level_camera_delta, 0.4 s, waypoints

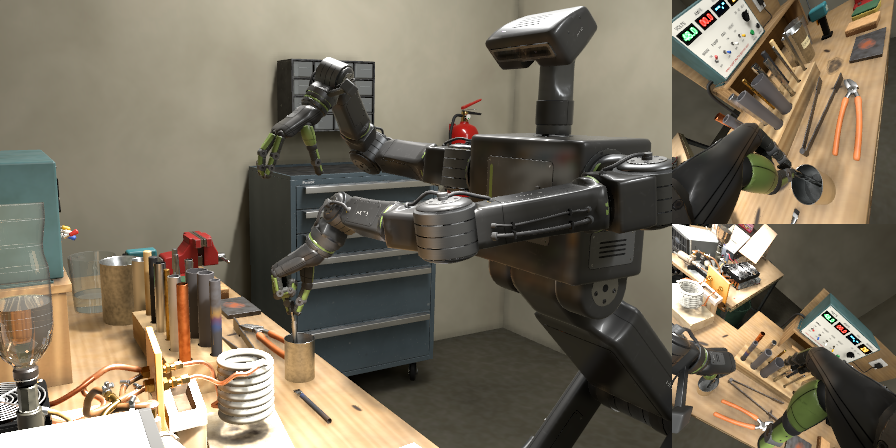R -89 137 1370, 0 100 0, -89 0 -46, 96, tips 15 -12 123, 21 106 124, 4 106 125, -13 107 122, -28 104 102. L -83 394 1251, -1 100 0, 98 1 -22, 0, tips 15 -40 125, 16 -54 126, 6 -44 69, -10 -41 62, -22 -40 55. Camera 536, 0 18 98, 100 0 0

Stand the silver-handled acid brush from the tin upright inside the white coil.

R499501500500500500500 L500450500500499500500t501493498i501507498m500500500r500500500l500500500
